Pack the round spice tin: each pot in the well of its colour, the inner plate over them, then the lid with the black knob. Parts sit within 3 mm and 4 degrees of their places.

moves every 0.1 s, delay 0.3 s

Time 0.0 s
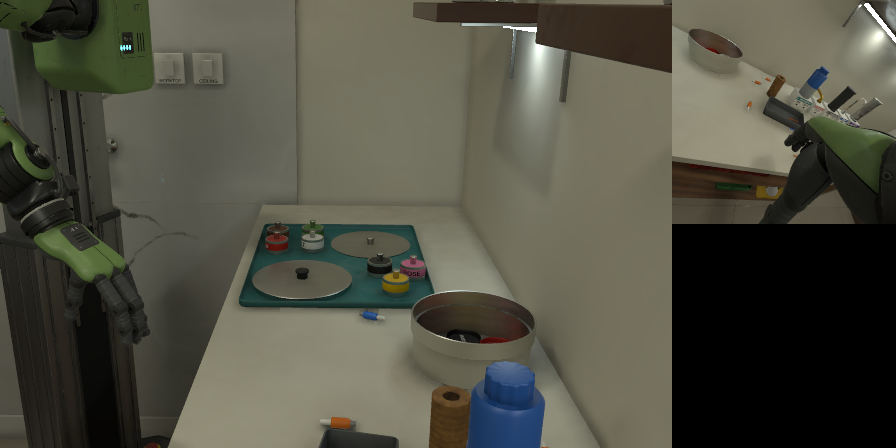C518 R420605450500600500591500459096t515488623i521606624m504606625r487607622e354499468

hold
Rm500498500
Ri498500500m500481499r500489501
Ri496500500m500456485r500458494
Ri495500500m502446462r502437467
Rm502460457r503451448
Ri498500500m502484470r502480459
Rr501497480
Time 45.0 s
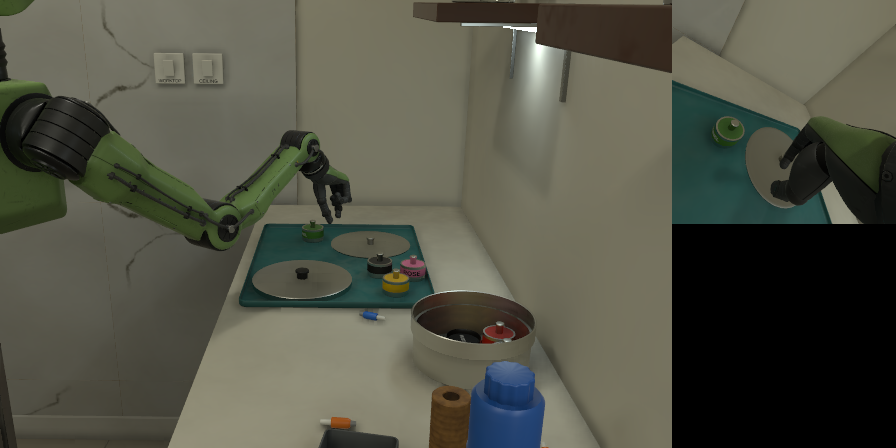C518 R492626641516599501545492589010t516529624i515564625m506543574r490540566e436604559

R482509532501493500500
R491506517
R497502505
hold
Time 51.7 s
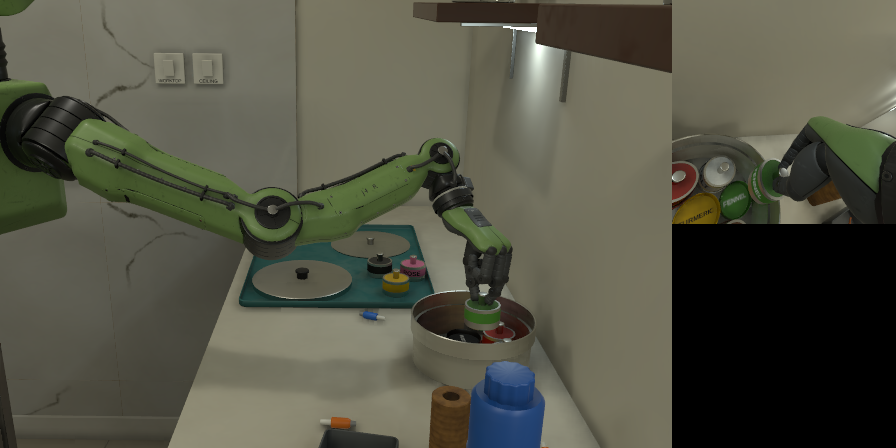C518 R554613490495599484565491425002t515534624i516558625m506544568r490541560e472584490

R500508500500501500500
R499521500500502500500
R499533500500502500500
R499537500
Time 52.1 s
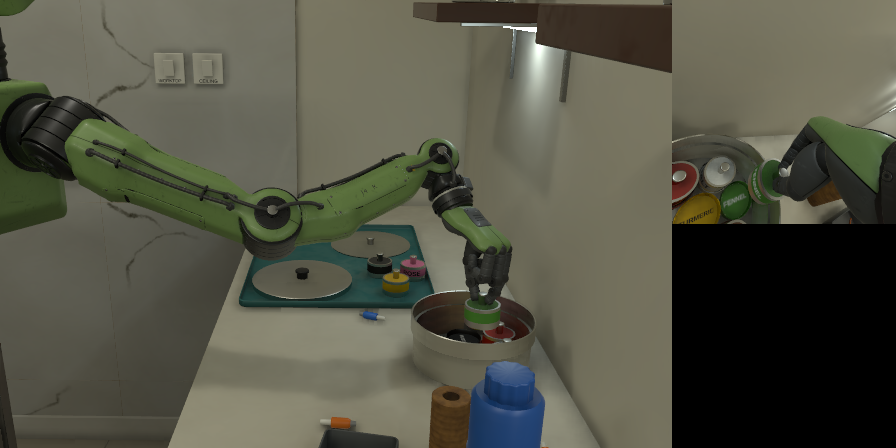C518 R554614490495599484565491425002t515534624i516558625m506544568r490541560e472585490

R499536500
R499532501500499500500
R500525501
R500516500500499500500
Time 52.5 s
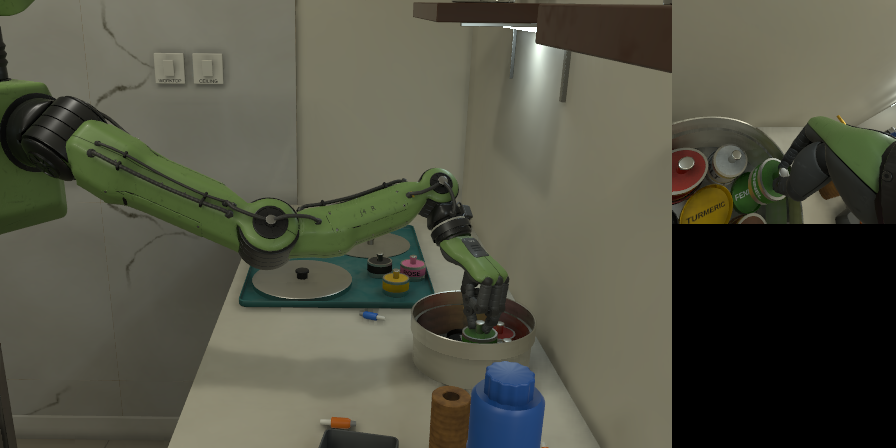C518 R554631490495599484564491423002t515534624i516558625m506544568r490541560e470590491

R500509500500499500500
hold
hold
Rt501505499i500496499m500500499
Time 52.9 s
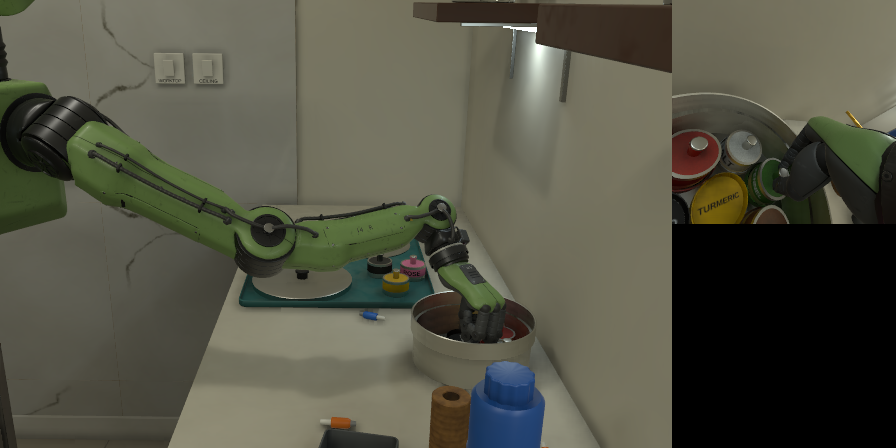C518 R554637490495599484565491425002t515535624i516559625m506544568r490541560e469592492

R500500500t500501500i500499500
Rt500499500i500501500m500500501
R500496500t500497500i500502500m500500501
R500483500500501500500t500496500i500503500
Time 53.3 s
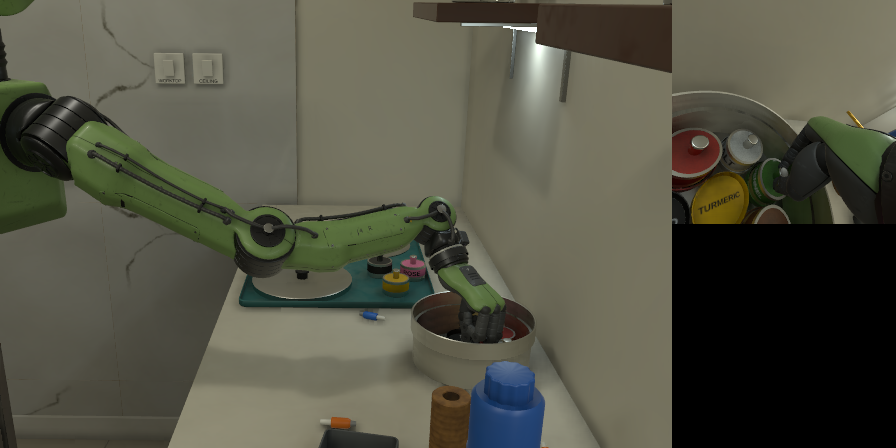C518 R554637490495599484565491425002t514535624i516560626m506544568r490541560e469592492

R500467502500502500500t500496500
R498457508500499500500i500502500r500500501
R496456518500495500500m500500502r500499503
R494470534500490500500m500499503r500499504
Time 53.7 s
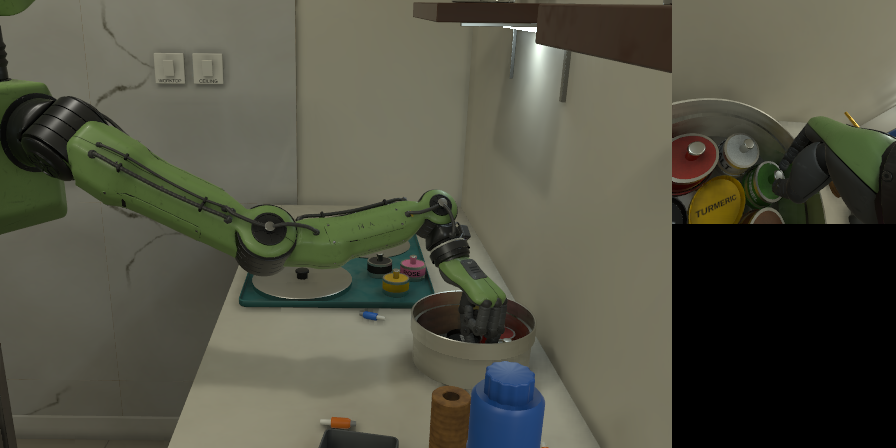C518 R554630490495599485564492424007t514531624i516563626m506544569r490541560e470590492

R493487547501486499500t501500500m500499503r500499504
R493500554503484499500m500500502
R493505555504484500500i499501500m500500502
R493506555505485500500
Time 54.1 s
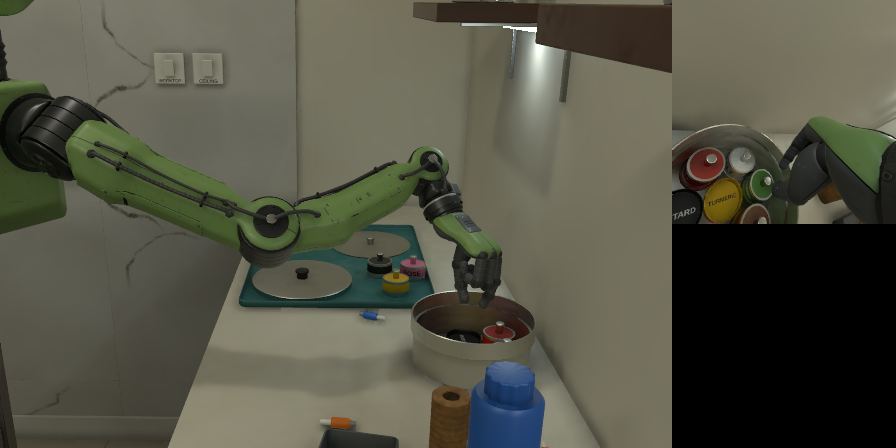C518 R552617506499599485576491435009t515529624i516564626m507543572r490540565e471590494

R493506554506486499500m500501502
R493506554506486499500
R494506554507486500500
R494506554507487500500
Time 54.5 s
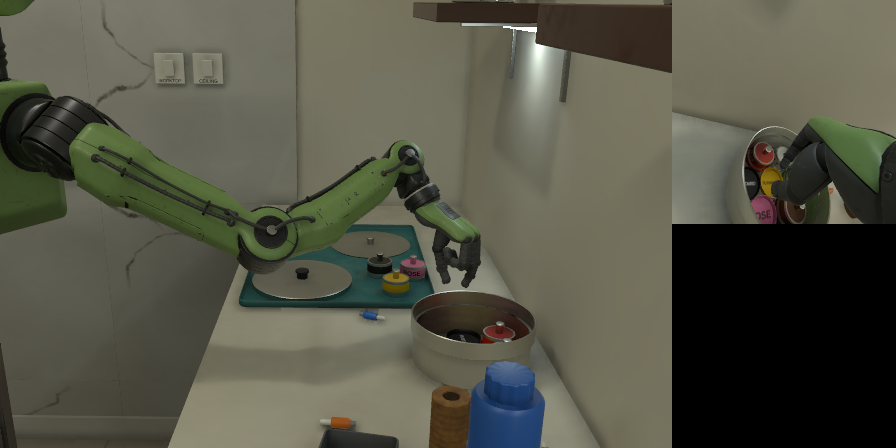C518 R548620530502600493588495453010t515530624i515565626m507543574r490540566e468596502

R494506555507487500500
R494506555506486501500
R494506555505485501500
R494506555504485501500
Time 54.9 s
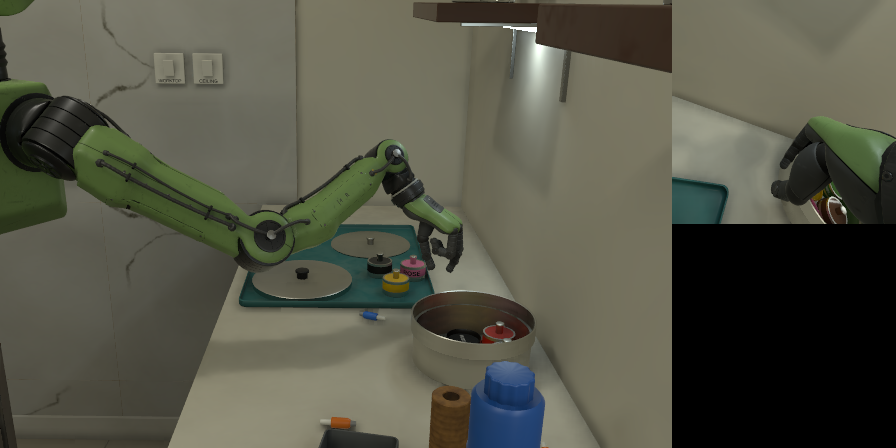C518 R545623553502600503596499472010t515530624i515565626m507544574r490540566e466599513

R494506555504484501500
R494507554502483500500
R494508552501482500500
R495509545501484500500
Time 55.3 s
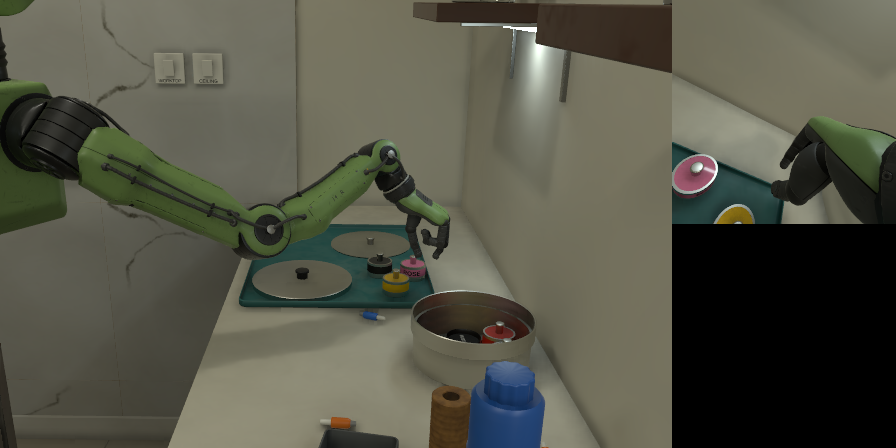C518 R543625574499600508600502492010t515530624i515565626m507544574r490540566e463598527

R496509536501488500500
R497507521500493500500
hold
hold
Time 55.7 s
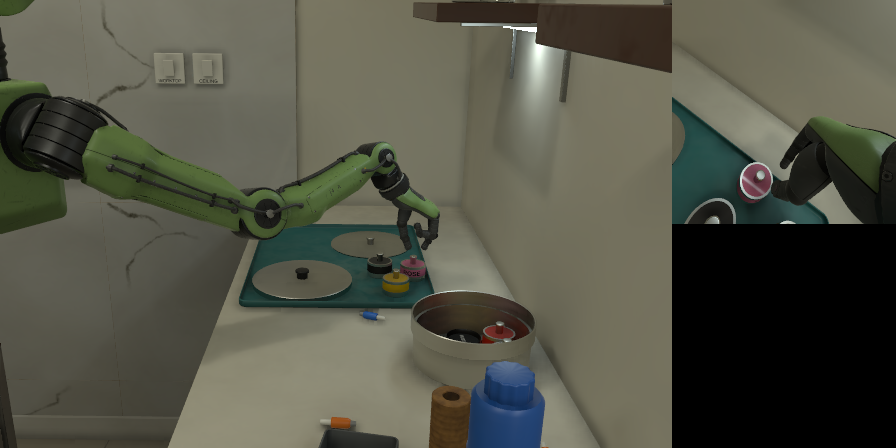C518 R540629593497600508599502515010t515530624i515565626m507544574r490540566e461593539

hold
R500508500t500497500i500502500
R501516500500500499500
R500518500t500498500
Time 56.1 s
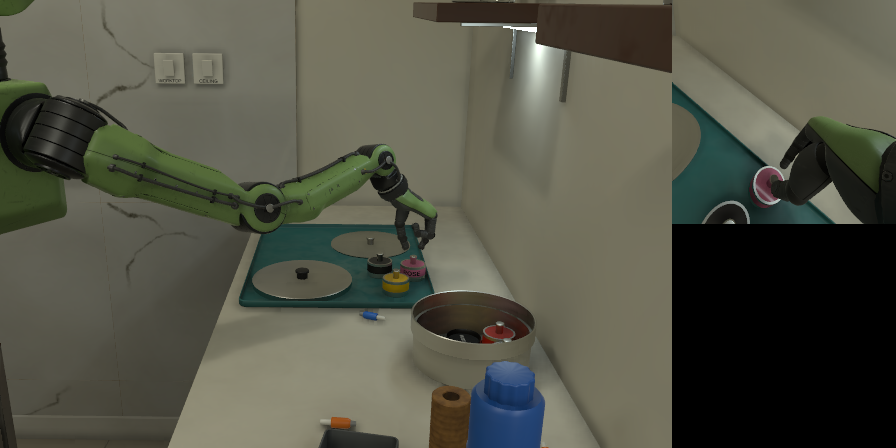C518 R540630595496600508598502517010t515529624i515565626m507544574r490540566e461593540

R500514500500500500500
R500508500500500500500
hold
hold
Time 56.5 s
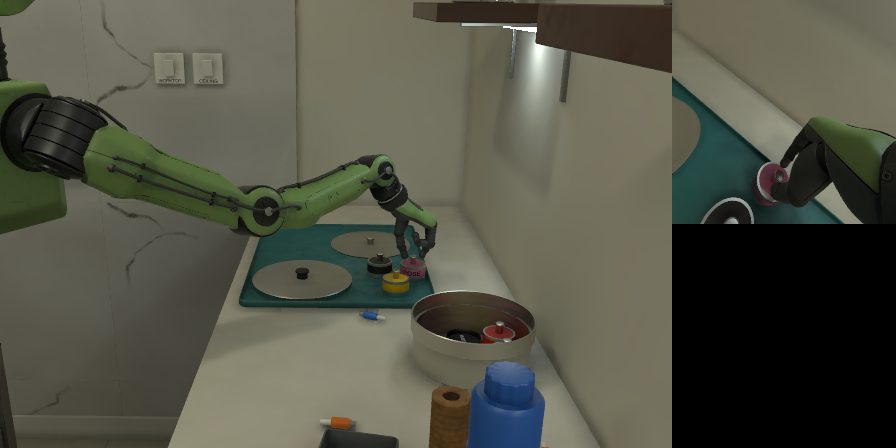C518 R540637595496600508598502518013t515527624i515566626m507544575r490540566e460594540

Rt500505500i500494500
R500500500i500493500
Rt500505500i501493500
Rt500504500i501493500
Rt500504500i501493500
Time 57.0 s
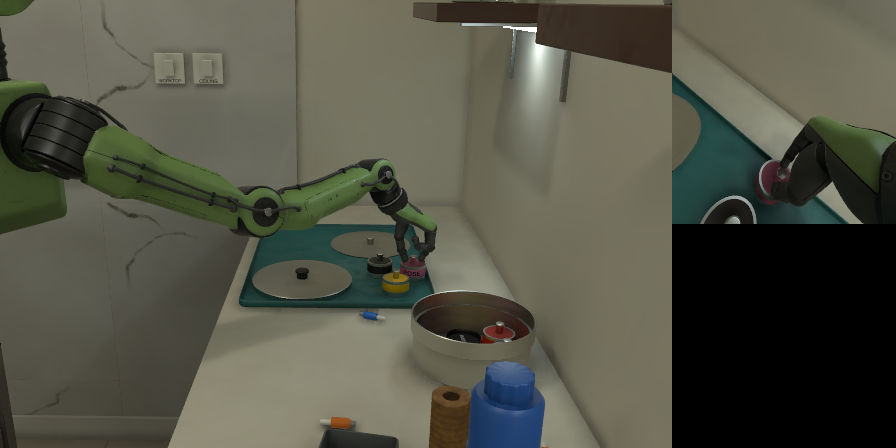C518 R540637595497600508598502518006t515531624i515561626m507544575r490540566e460595540

Rt500502499i500495498
R500498501t501505498i501494497m500500497r500501498
R500487500t501506498r500500497
R499472500500501500500t501509498i501494498m500500497r500500497
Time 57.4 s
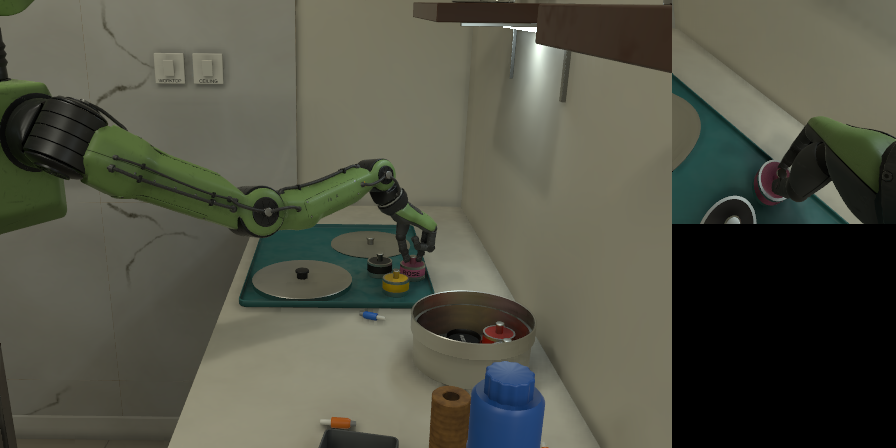C518 R540637595497600508598502518004t515532625i516557626m507544574r490540565e460595540

R499460499t500508499i501493499m500500497r500500497
R498456496500502500500
R494459485500505500500t500506499i501492498m500500497r500501498
R490468473500509500500
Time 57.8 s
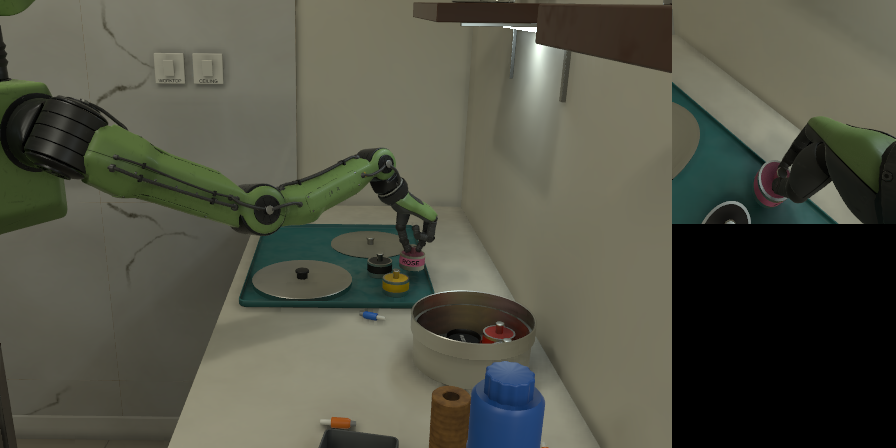C518 R540624595497600509599501516002t515534625i516558626m507544570r490540561e461592540

R487481464500513500500
R486492461500515501500
R487499464500515501500
R489501470500512501500
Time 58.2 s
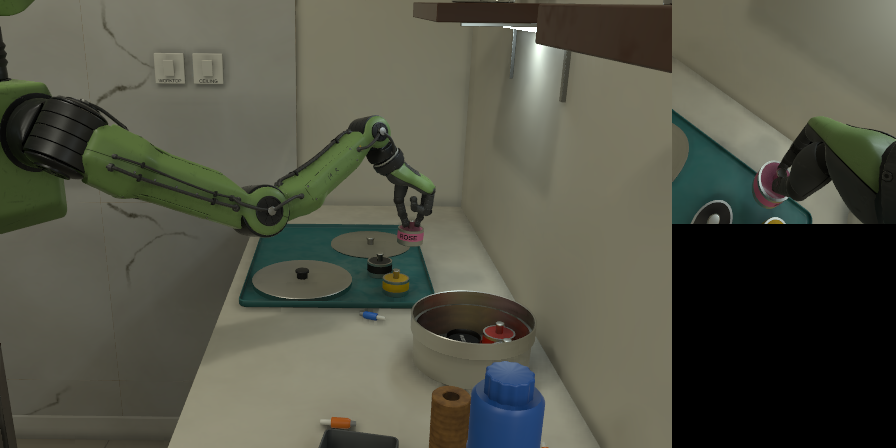C518 R537613585499600509600501504003t515533625i516557626m507544568r490541560e462595534

R493502483499507501500
hold
hold
R500500500500500500500
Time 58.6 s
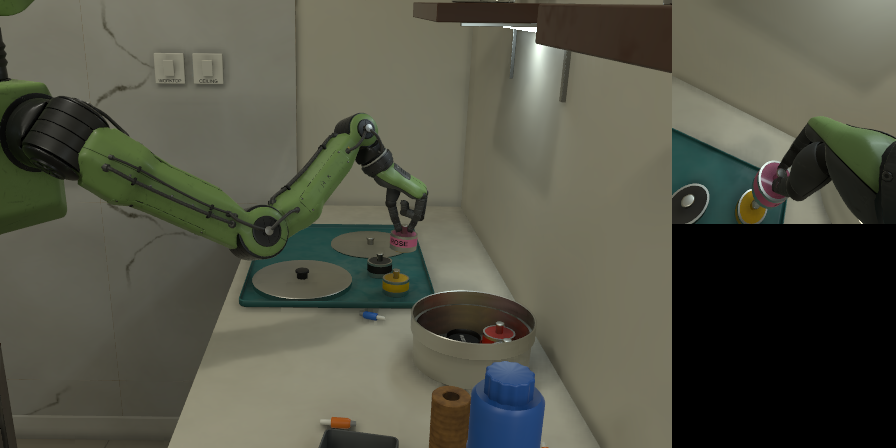C518 R532613572499600509599502487003t515533625i516557626m507544568r490541560e462600525

hold
B500500499
B500500490
B500500474
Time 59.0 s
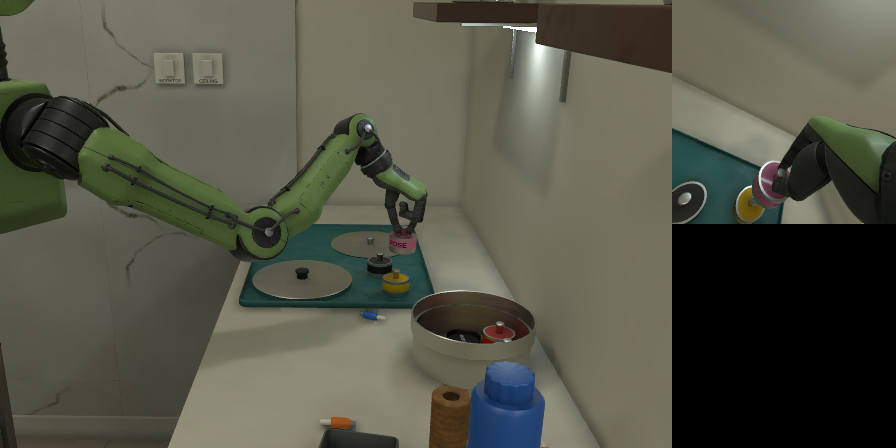C518 R532613572499600509599502487003t515533625i516557626m507544568r490541560e462601525

R500499498 B500500456
B500500443
B500500436
R500500500 B500500436
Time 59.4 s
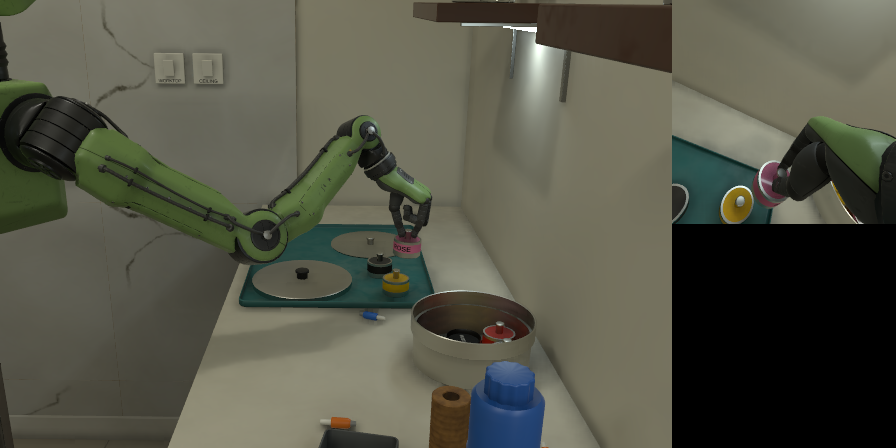C518 R537613555500600509597502478003t515533625i516557626m507544568r490541560e463601517

Rt502507498i501494498m500500499 B500500441
B500500452
B500500467
B500500486
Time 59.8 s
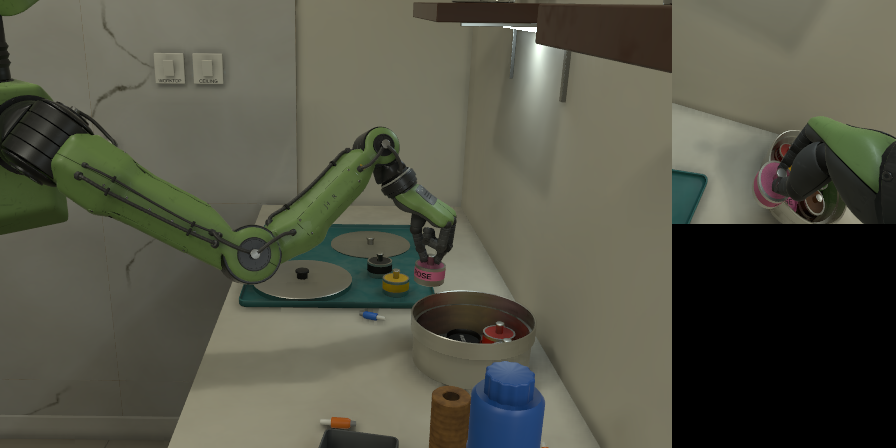C518 R541613520502600509592502460002t515533625i516557626m507544567r490541560e461600496

R499499502
hold
hold
R500500499
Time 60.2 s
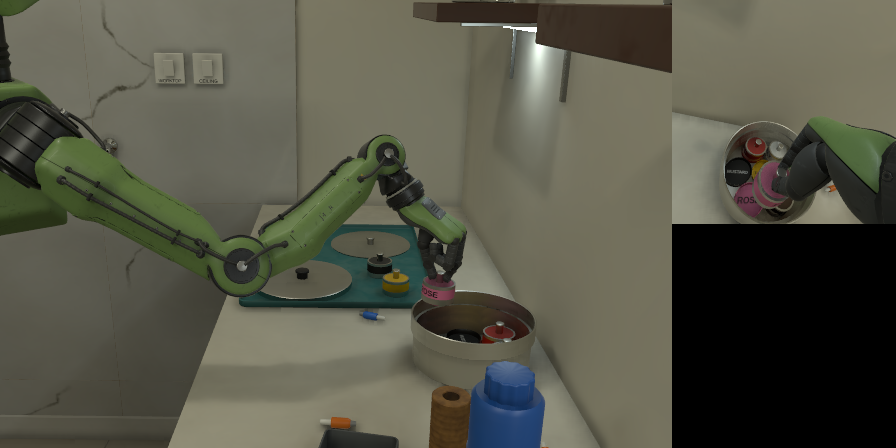C518 R541613512502600509590502456002t516533625i516557626m507544567r490541560e460600489

hold
hold
hold
R501514500
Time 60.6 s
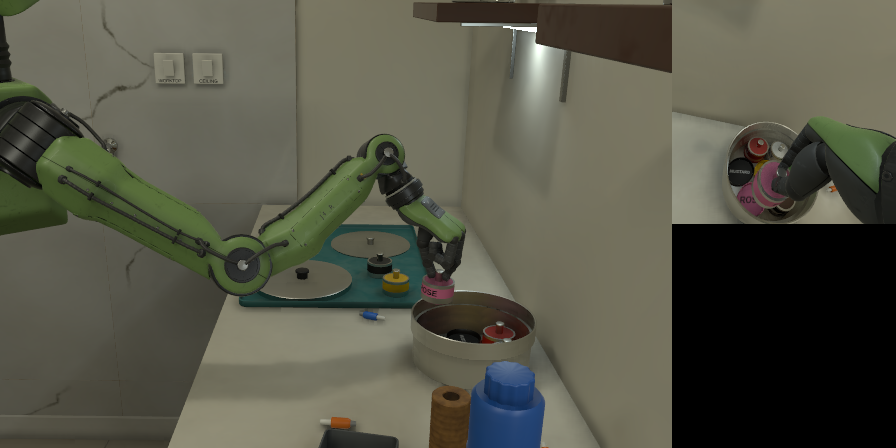C518 R541613512502600509590502457002t516533625i516557626m507544567r490541560e460601489

R503528500
R503537500
R501537500500499500500t499507498i501493498
R500535501
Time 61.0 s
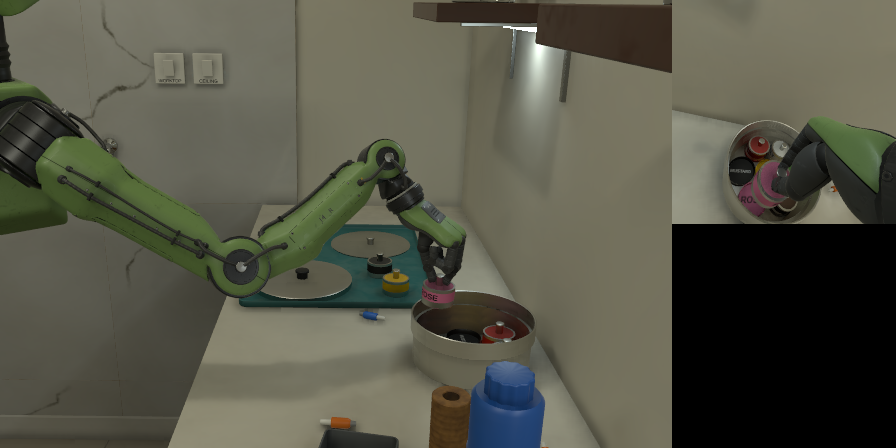C518 R542620512502600509590502457002t516533625i516557626m507544567r490541560e459603489

R500529500500499500500
R500521500500499500500
R500512500
R499506500
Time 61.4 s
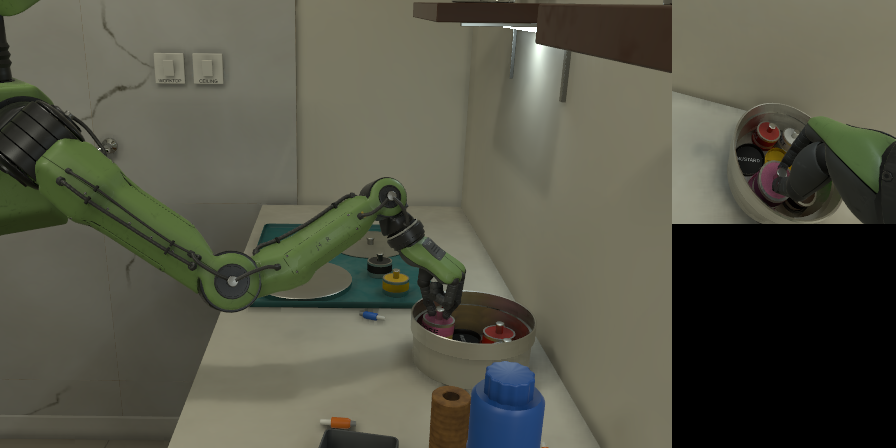C518 R542634512502600509591502458002t515533625i516557626m507544567r490541560e455608488

hold
hold
hold
R501499500t501505499i501495499
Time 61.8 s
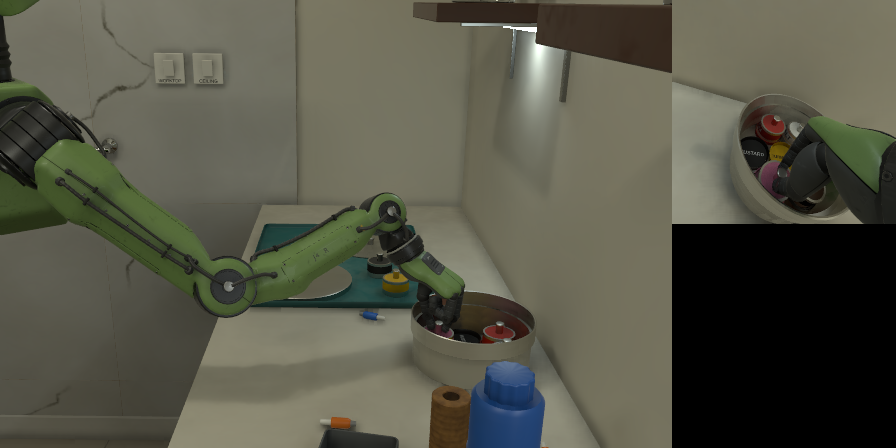C518 R542637512502600509591502458002t515533625i516557626m507544567r490541560e454609487

Rt500502500i500498500
R501499500t500499500i500501500
R501497500t500498500i500502500
R500488500t500497499i500503499
R500478500500501499500t500496499i499504499
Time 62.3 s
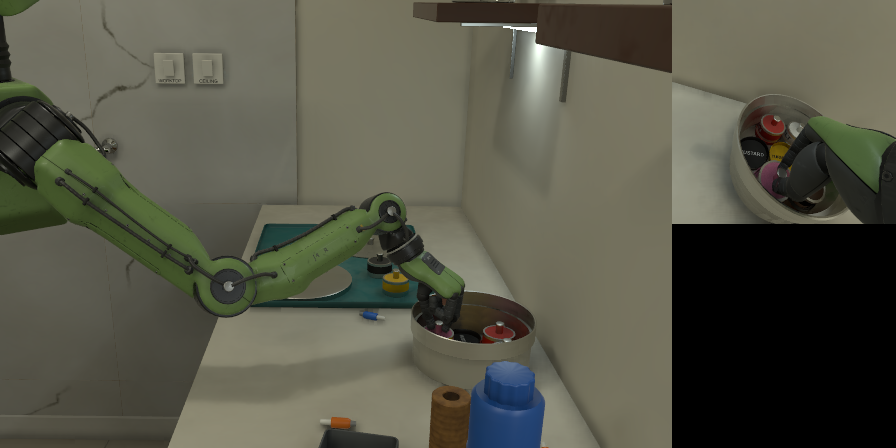C518 R542637512502600509591502458004t514532625i516558627m507544567r490541560e454609487

R500468500t501496500i499507499m500500502r500499503
R500463500500501500500t500499500i499505500m500501503r500499504
R499463500t501501500m499501504r500499504
R499468500t500502500m499500502r500500503
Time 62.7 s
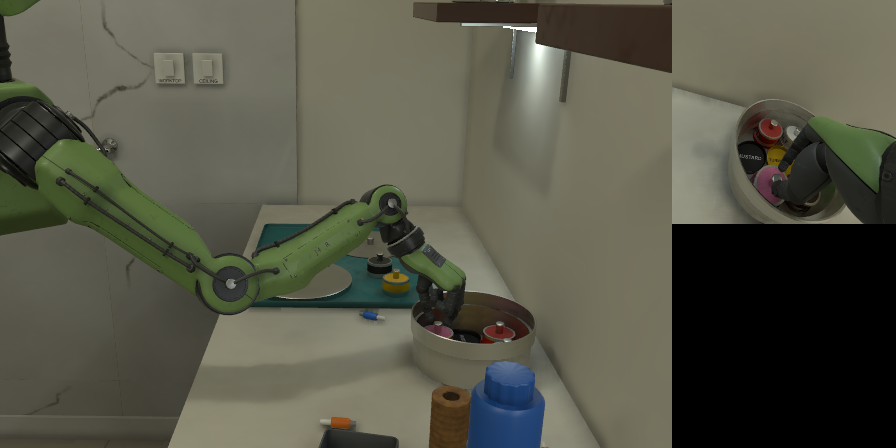C518 R542630512503600509590501457009t514528624i515561626m507544567r490541560e456606488

R500481500i500499500m500500502
R500493500m500500502
hold
Rm500500502
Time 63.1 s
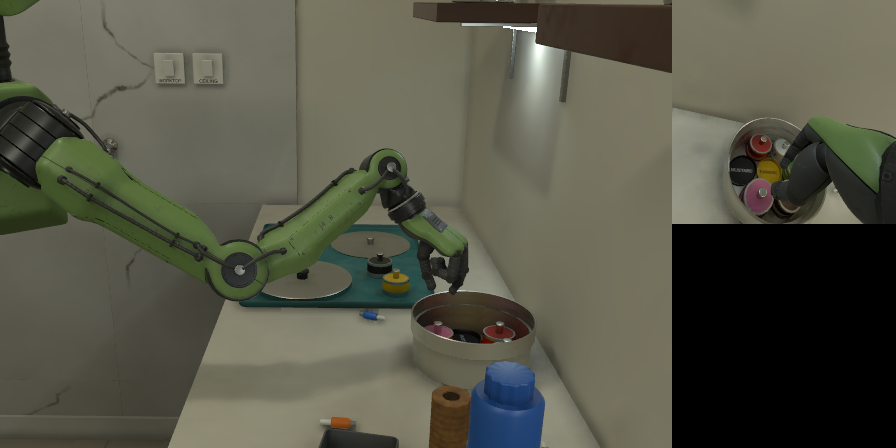C518 R542615512503600509590501457011t515529624i515565626m506544571r490540565e460601489

hold
Rt500496501i500506501m500499505
Rt500484502i501519502m499502521
Rt500470501i504530501m498524542
Rt500466498i506531498m499553544
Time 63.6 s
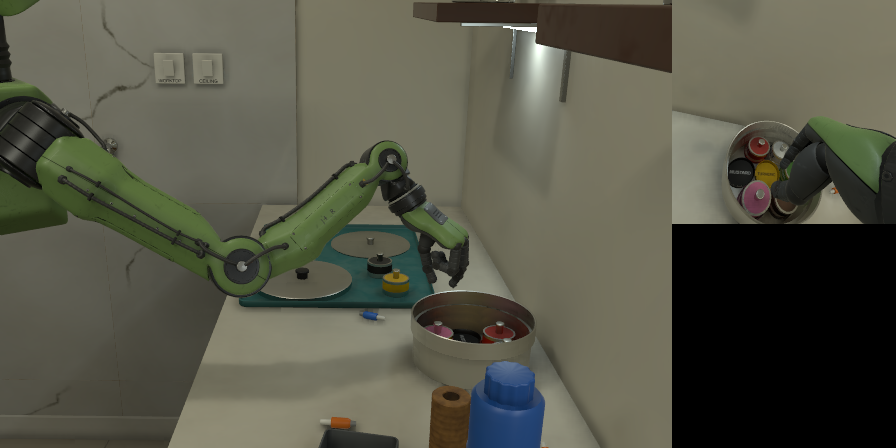C518 R542615512502600509590502457012t515528625i515566626m506544575r490540566e460601489

Rt500475496i506522496m501553527
Ri505511497m502538507
hold
hold
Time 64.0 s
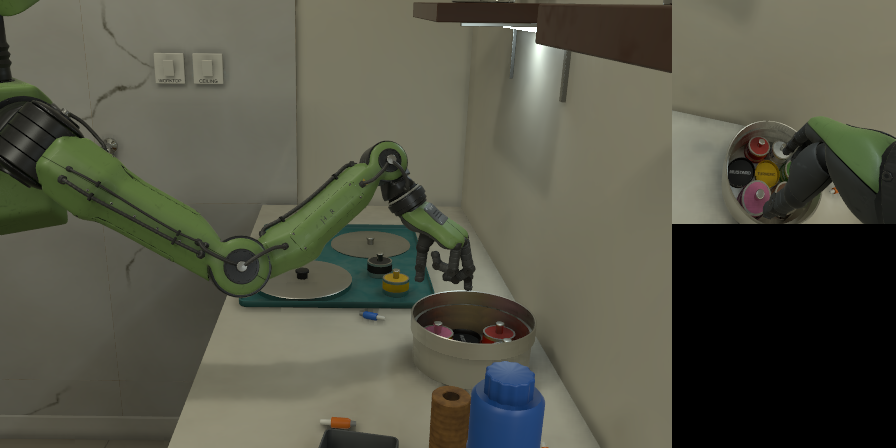C518 R542615512502600509590502457088t515493624i521602625m505590625r490540566e460601489

Rm500502500
R500500501t500506501i500497500m500497500
R497501513500495500500t500516501i500489500m500488500
R494503528500489500500t500516501i500489500m500487500
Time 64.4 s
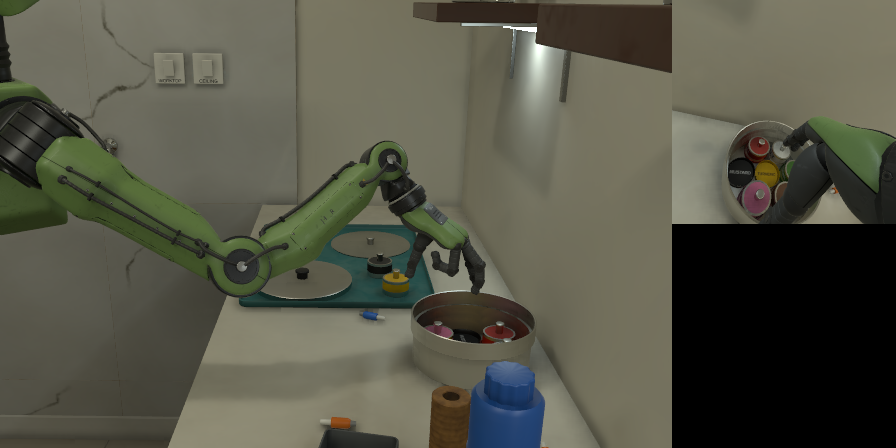C518 R542615512502600509590502457096t515488623i523604625m506606625r490540566e460601489

R491505539499485500500t500513500i501492499m500487500
R490506543499482500500t500514500i501490499m500488500
R490506544498481499500t500515500i500488500m500488500
R490506544499481499500t500514500i500488500m500488500
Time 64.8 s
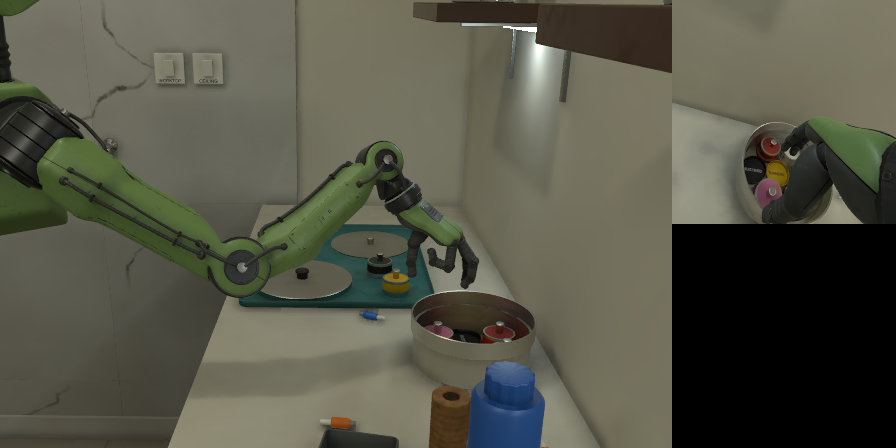C518 R539617524501600508596501473069t515507624i524591625m506590625r490540566e458603494

R490506544499482499500t500510500i500488500m500488500
R490505545498481498500t500508500i500488500m500488500
R490506546498481498500t500498500i500499500m500499500
R489506546498482498500t501503499i500498499m500499499r500500499
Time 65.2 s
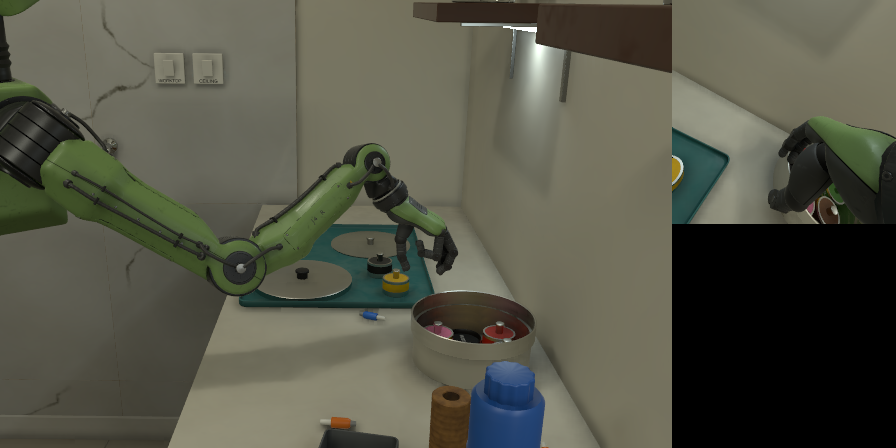C518 R535620543501600506600499501037t515523624i524575625m506574625r490540566e455606504

R489506547499482498500t500503500i500495500m500496500r500500501
R489506549499482498500t500503500i500496500m500497500r500500499
R488507552499481498500t500502500m500498500r500500498
R487508554499482498500t500499500r500500501
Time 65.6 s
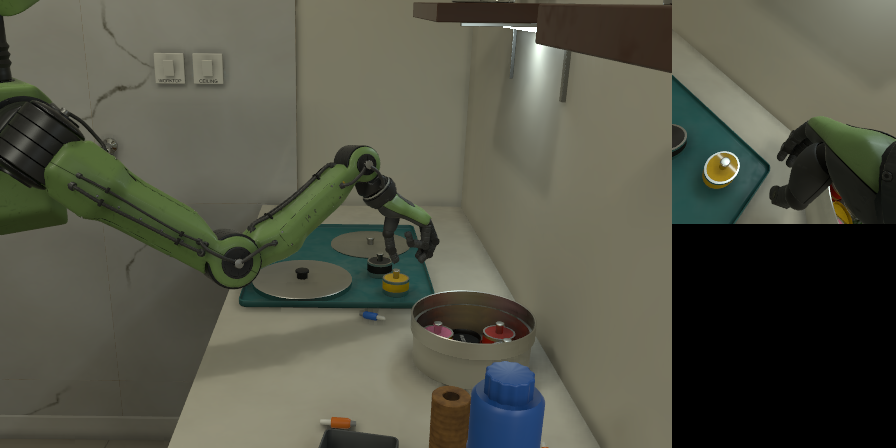C518 R531622560502600504597497525030t515525624i524570625m506571625r490540565e451606515

R487508555500483498500t500503500i500498500m500498500r500500501
R487509554500485499500t500500501i500499500m500499500r500500502
R489510548500487499500t500502500
R491511539500490500500t500499500i500499500m500499500
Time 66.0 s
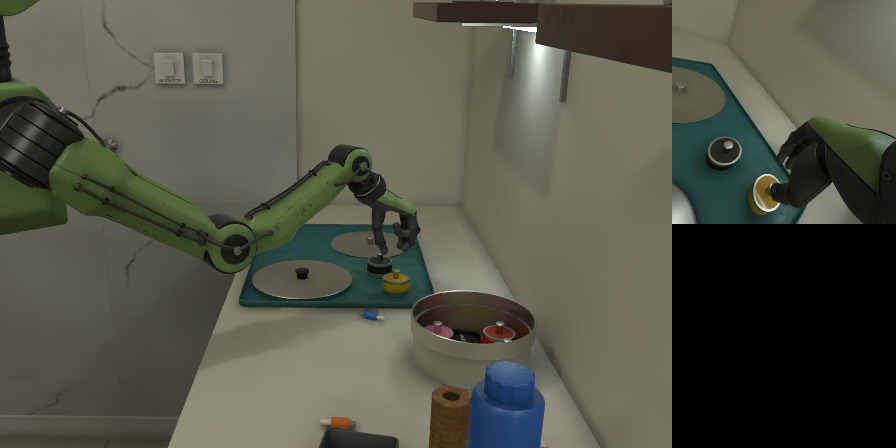C518 R526625582504600503586495550027t515527624i524568625m506568625r490540566e448603528

R494508523
R497503509501498500500
R499500501
hold
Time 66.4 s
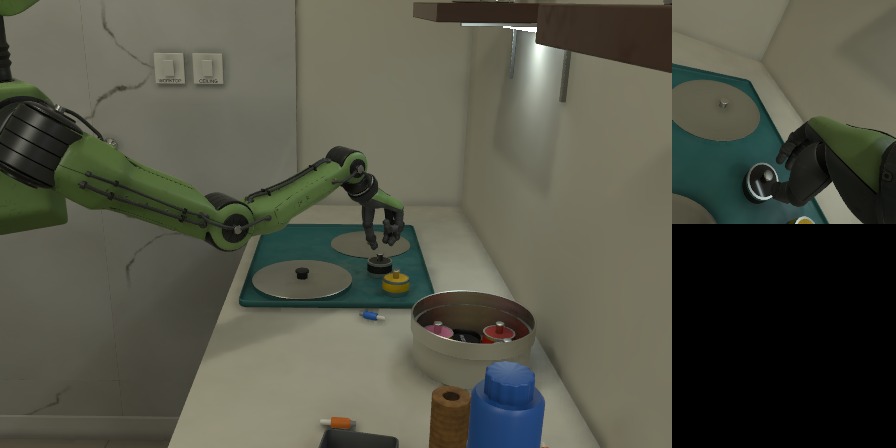C518 R522630599504600503578496562025t515527624i524567625m506567625r490540566e447597536

hold
R500507500
R500514500
R500517499500500500500
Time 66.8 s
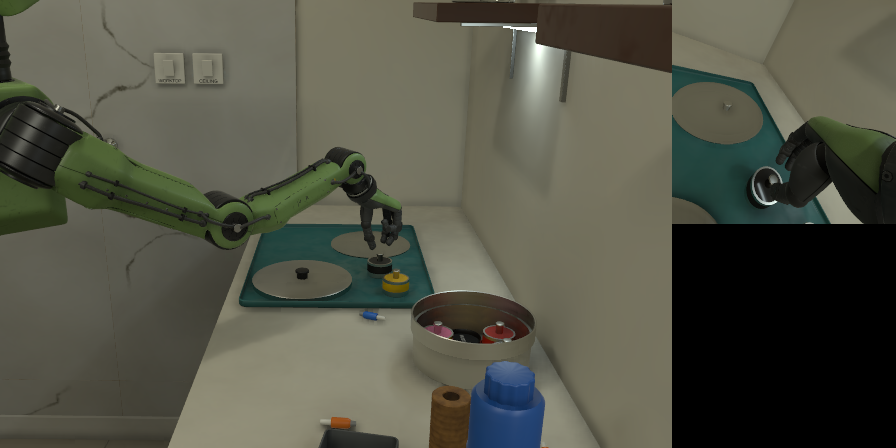C518 R522630599504600503578495562025t515527624i524566625m506567625r490540566e446597536

R500515500
R499510500
hold
R500500500
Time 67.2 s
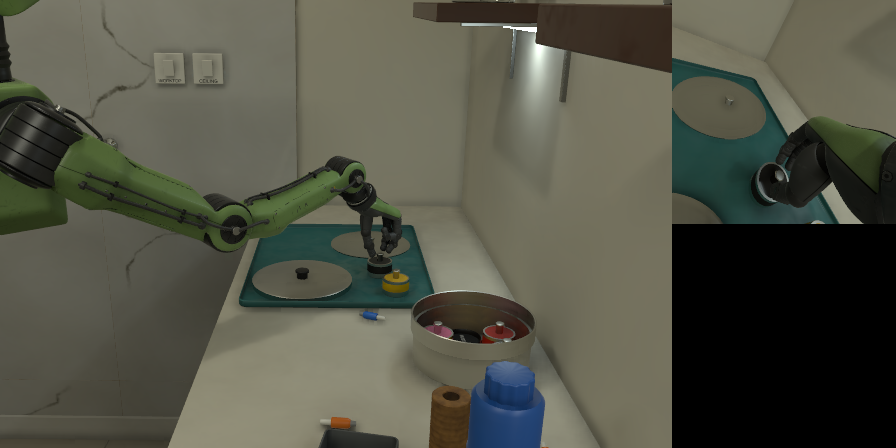C518 R522636599504600503578495562025t515527624i524566625m506567625r490540566e446599536

hold
Rt500502500i500498500m500499500
Rt500505500i500496500m500496500
Ri500496500
Rt500504500i500496500m500496500
Rt500504500i500496500m500496500
